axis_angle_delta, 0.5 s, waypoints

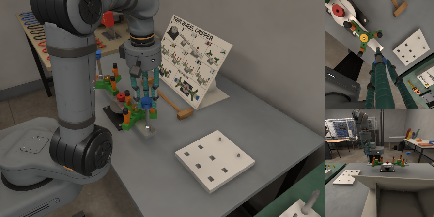R 412 30 1049, 1 0 -100, 100 -1 1, 37. Base. Camera 108 -520 1523, 43 65 -63, 83 -56 0

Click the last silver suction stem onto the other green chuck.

position: 0.1 -0.1 0.1; rotation: 0.55 0.83 -0.04 0.5; gripper: 5.2
base: 0.0 0.0 0.0
